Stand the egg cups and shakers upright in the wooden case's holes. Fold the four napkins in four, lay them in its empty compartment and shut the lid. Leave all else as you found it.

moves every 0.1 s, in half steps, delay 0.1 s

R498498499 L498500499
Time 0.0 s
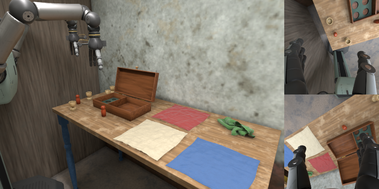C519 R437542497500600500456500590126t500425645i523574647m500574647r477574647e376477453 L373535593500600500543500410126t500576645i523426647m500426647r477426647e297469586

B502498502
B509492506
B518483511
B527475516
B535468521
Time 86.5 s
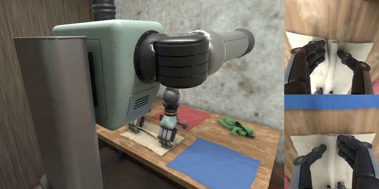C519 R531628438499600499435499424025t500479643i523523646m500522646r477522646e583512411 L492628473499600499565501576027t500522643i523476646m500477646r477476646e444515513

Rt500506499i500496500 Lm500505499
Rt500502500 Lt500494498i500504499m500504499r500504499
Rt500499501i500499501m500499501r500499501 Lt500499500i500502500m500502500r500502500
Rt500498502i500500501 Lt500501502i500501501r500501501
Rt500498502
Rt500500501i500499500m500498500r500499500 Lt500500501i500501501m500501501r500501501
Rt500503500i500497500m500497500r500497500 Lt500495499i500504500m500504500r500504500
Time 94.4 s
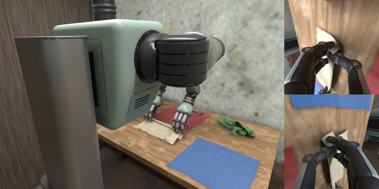C519 R547623458463582456447443438000t500499641i523498642m500514648r477503645e565519425 L508623491463582456553557562000t500502640i523498643m500486647r477495645e477518501

L505502506
R502500499500500500500
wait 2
R500500497i500500501r500494497 Lt500490495
Rt500504497i500506502m500489495r500500499 Lt500497498i500497501m500509496r500500499
Rt500489502i500517504m500500498r500511502 Lt500511503i500487503m500499498r500490501
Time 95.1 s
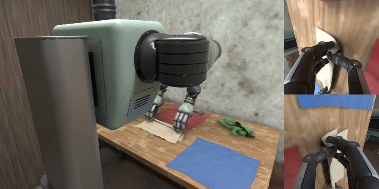C519 R548624459463582456447443438000t500499641i523498642m500514648r477503645e563520426 L509624493463582456553557563000t500502640i523498643m500486647r477495645e480519500

Rt500478503i500523503m500508498r500519502 Lt500521504i500483503m500492499r500484502
Rt500476504i500521503m500510499 Lt500522504i500482502m500490500r500483502
Rt500483502r500511501 Li500489501r500490501
Rt500492501i500506501 Lt500508501
Ri500502500
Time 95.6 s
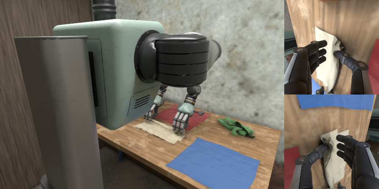C519 R549624459463582456447443438023t500480644i523520646m500520647r477520647e563520426 L509624493463582457553557563023t500520644i523480646m500479646r477479647e480519500

Rr500501500 Lt500501500
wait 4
L497500497
hold
hold
hold
R504496502t500497500i500503500m500503500r500503500 L504496505t500503500i500497500m500497500r500497500
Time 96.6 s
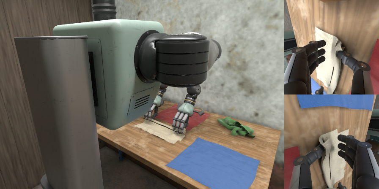C519 R548624459463582456447443438030t500475645i523523647m500523647r477523647e563520426 L509624493463582456553557563030t500525645i523477646m500477647r477477647e480519500

R509494508 L509494511
R513492515 L513492515
R516492518 L517490517
R512492514e461536516 L517488517
R504494505e468540512 L516486515
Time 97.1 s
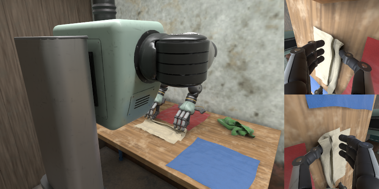C519 R551623462463582456447442438036t500473645i523526647m500526647r477525647e559521428 L512623496463582456553557563036t500528645i523475647m500474647r477474647e484519497

Re484520506 L508490509
R500498497 L501496502
hold
hold
hold
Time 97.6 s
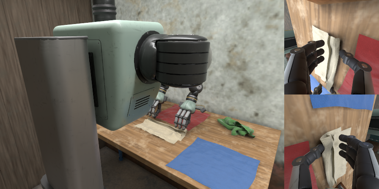C519 R552622464463582456447443438036t500472645i523526647m500526647r477526647e555526429 L514621499463582456553557562036t500528645i523474647m500474647r477474647e488520494

hold
R499498496
R498498494
hold
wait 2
R499496496504502499500t500501500m500499500r500499500 L497496497502500499500t500497500i500503500m500503500r500503500
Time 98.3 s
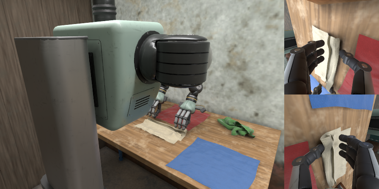C519 R552622463463582456447443438036t500472645i523526647m500526647r477526647e555526429 L514621499463582456553557563036t500528645i523474647m500474647r477474647e488520494

R498492494507502496500t500504499i500498499m500497499r500497499 L496492495505500496500t500497499i500502499m500502499r500502499
R498484491509500492500t500502500i500498500m500498500r500498500e554470477 L495486494509500492500t500499500i500501500m500501500r500502500
R495478491512500490500t500502500i500499500m500498500e567454468 L492480494514500488500t500499500m500501500r500501500
R495474494515500487500t500506498i500497499m500497499r500497499e565452462 L492476494517500486500t500494499i500503500m500503500r500503500
R493474492517500486500t500501500i500501500m500499500r500499500e558458460 L493476492517500486500t500500501i500501500m500501500r500501500e441460533
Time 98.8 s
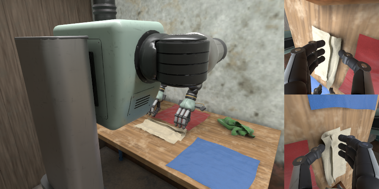C519 R552619462467586462444450434032t500475645i523525646m500524647r477524647e567519424 L513619498467586462556550566033t500526644i523476646m500476646r477476647e478515501

R493472492518500484500i500499500 L493476492517500486500t500498500i500501500m500501500r500501500e446462523
R496474493518500487500 L493476492517500486500t500501500r500499500e446470520
R495478491518500487500 L492478491517500486500
R492478491517500486500 L489480491515502487500t500501500
R487480482517502486500 L483482486517502486500
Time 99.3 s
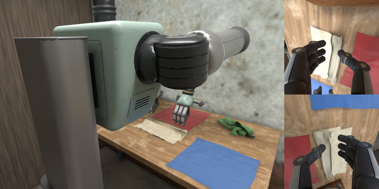C519 R551612461481596478438471427030t500476645i523523646m500523647r477523647e580510413 L512612497481596478562529573029t500524644i523477646m500477646r477477646e462506507

R478486472517500486500 L470488478517500486500
R461498452518500484500 L450500464518500484500
R446510435520500483500 L434510451521500484500
R448518437518500487500 L437516452518500484500
R458524446514500488500 L447524461514500488500
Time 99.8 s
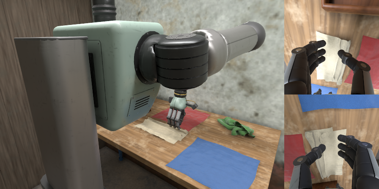C519 R541612451496600496435494424030t500476645i523523646m500523647r477523647e588507405 L500612489495600495565507576029t500525645i523477646m500477646r477477647e444503511

R478536469508500493500 L469536477508500493500
R491544487503500497500 L488542489e503524503
R499536496 L496536495e510514502
R499522498 L499522498e508510501
R497512497 L497512497
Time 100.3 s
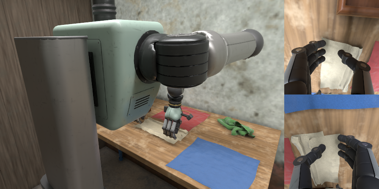C519 R537621445500600501435500424030t500476645i523523646m500523647r477523647e588513406 L495621485500600500565500576029t500525645i523477646m500477646r477477647e439508513

hold
hold
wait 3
R502498499 L500498500
hold
L502498499
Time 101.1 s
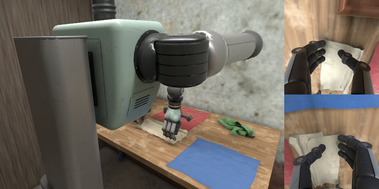C519 R537622445500600501435500424030t500476645i523523646m500523647r477523647e588514406 L494622485500600500565500576029t500525645i523477646m500477646r477477647e440509513

hold
hold
R499504498 L500504497
R499510498 L499510496
R499516498498500501500 L499516496498500501500
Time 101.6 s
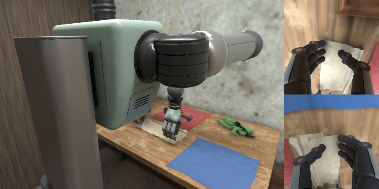C519 R537622445500600501435500424030t500476645i523523646m500523647r477523647e588514406 L495622485500600500565500576029t500525645i523477646m500477646r477477647e440509513

R498518501 L499518496e501520502
R498518501 L499518496e498530501
R499518498 L499516496e498530501
R499516498498500501500e500518500 L500514497
R499514498 L500512497498500501500
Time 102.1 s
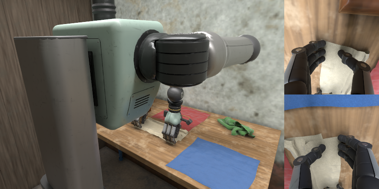C519 R537627446499600500435499424030t500476645i523523646m500523647r477523647e587517407 L495627484499600499565501576029t500525645i523477646m500477646r477477647e440515513

L500508497
Rt500500501i500499500m500498500r500498500 Lt500500501i500501500m500501500r500502500
R497508497m500499500r500499500 Lt500499500r500501500
Rt500506499i500497500m500496499r500496499 Lt500494499i500504499m500504499r500504499
Rt500513496i500493498m500493498r500493498 Lt500486496i500507498m500508498r500507498
Rt500519493i500490497m500489497r500489497 Lt500481493i500510497m500510497r500511497
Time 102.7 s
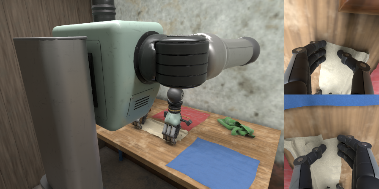C519 R537628446499600500435499424024t500479644i523522646m500521646r477520646e587519407 L495628485499600499565501576024t500521643i523480646m500480646r477479646e440516513

Rt500517493i500491497m500490497r500490497 Lt500484494i500509498m500509498
R500504497t500512496i500493499m500492498r500493498 Lt500489496i500507498m500508498r500508498
Rt500504500m500496500r500496500 L499502498t500496500i500504500m500505500r500504500
Rt500499502i500498501r500499501 Lt500501502m500502501
Rt500498502m500499501 Lt500502503i500501501r500500501
R502502499t500497502i500500501m500499501r500500501 Lt500503503i500500501r500500501
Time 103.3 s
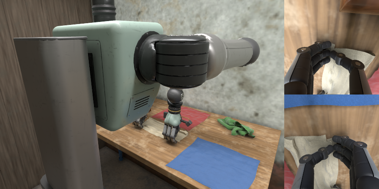C519 R537629446499600499435498424000t500496639i523510643m500510644r477509644e587519407 L495629484499600498565502576000t500505639i523490644m500490644r477491644e440517513

Rt500503500i500497500m500496500r500497500 Lt500496500i500503500m500504500r500503500
Rt500508497i500495499m500494499r500494499 Lt500491496i500506499m500506499r500506499
Rt500509496i500494498m500493498r500494498 Lt500490495i500507498m500507498r500507498
Rt500509496i500495499m500493498r500495498 Lt500490496m500508498
Rm500492498r500496499 Lt500491496i500504499r500504499
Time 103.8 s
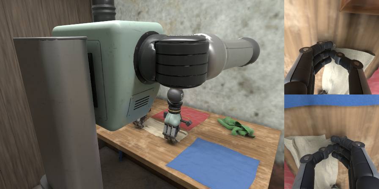C519 R537629446498600499435498424000t500497639i523507643m500509644r477506644e587519407 L495628484499600498565502576000t500504640i523494644m500491644r477494644e440517513

Ri500498500
Rt500508497i500498500m500491498 Lt500491495i500502500m500510497r500502500
Li500502500r500502500
Rt500506497i500500501m500492498r500500501 L499502498t500493497i500500501m500509498r500500501
R500502497t500498501i500505502m500497499r500506502 L499500498t500501500i500494502m500503499r500494502
R500500497t500489504i500510503m500502501r500511503 Lt500510504i500489504m500498501r500489504
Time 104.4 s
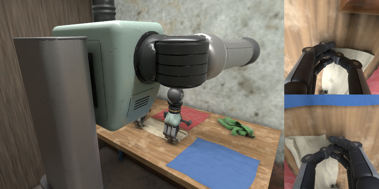C519 R537628446498600499435498424000t500498640i523503643m500510645r477501643e587519407 L495628484499600498565502576000t500502640i523499643m500490645r477499643e440516513

Rt500483504i500514503m500507501r500515503 Lt500516504i500485503m500492501r500484503
Rt500485504m500509502 L499500496t500514504i500488502m500491501
Rt500487503i500508501m500509501 Lt500514503i500491501m500490501r500490501
Rt500489503m500505501r500504501 Lt500512503m500493501r500495501
Rt500489503i500501500m500501500 L500502500t500511503m500499501r500499501
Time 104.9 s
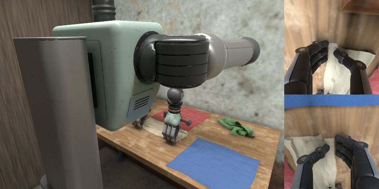C519 R537628446499600499435498424015t500485643i523517646m500518646r477516646e587519407 L495628484499600498565502576016t500515643i523483646m500482646r477483646e440516513

Rt500487503i500503500m500501500r500503500 Lt500513502i500497500m500499500r500498500
Rt500487503 Lt500512502r500498500
Rt500486502i500504500m500503500r500504500 Lt500513502i500496500m500498500r500496500
Rt500486502i500503500m500503500r500504500 Lt500512502m500497500
hold
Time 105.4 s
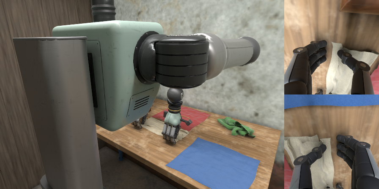C519 R537628446499600499435499424026t500477644i523521646m500521647r477520646e587519407 L495628484499600499565502576027t500524644i523479647m500479647r477479647e440516513

Rt500490502
R502506499t500490501i500503500m500503500r500503500 Lt500510501i500497500m500497500r500497500
hold
Rt500489501i500505500m500505500r500505500 Lt500510501i500495500m500495500r500495500
hold
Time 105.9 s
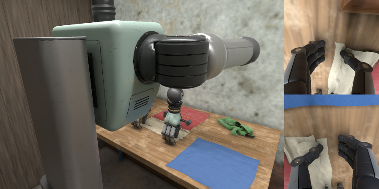C519 R537628446499600500435499424037t500469645i523524646m500524647r477524646e587519407 L495628484499600499565502576038t500531645i523476647m500476647r477476647e440516513

Rt500490501i500505500m500505500r500505500 Lt500509501i500495500m500495500r500495500
Rt500491501
Rt500490501i500505500m500505500r500504500 Lt500509501i500495500m500496500r500495500
Rt500492501m500503500 Li500497500
Rt500494501
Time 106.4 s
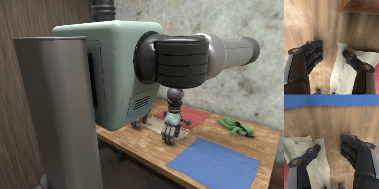C519 R537628446499600500435499424050t500462645i523531646m500531647r477530647e587519407 L495628484499600499565501576050t500537645i523469647m500470647r477469647e440516513

Rt500496501i500501500 Lt500504501
Rt500497501 Lt500502500
Rt500498501 Lt500501500
Rt500499501
R502502499t500500501 L500502500t500500501
R502498499t500501501 L500496500t500499501
R502486499 L500484500500500500500
R502470499500500500500t500502500 L502470499t500498500
R502460499502500499500t500503499 L502460496t500497500
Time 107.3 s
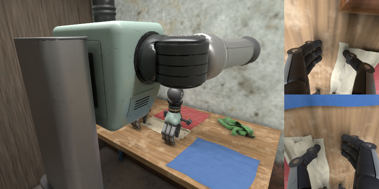C519 R537627446499600499435499424051t500463646i523532646m500532647r477532647e587518407 L495626485499600499565501576051t500537646i523468647m500468647r477468647e440515513

R502458499t500503499 L502458496502500499500t500497499
R502466499 L502464499e500472497
R500476500 L502476499e502480499
R500486500502500499500t500501500 L502486499
hold
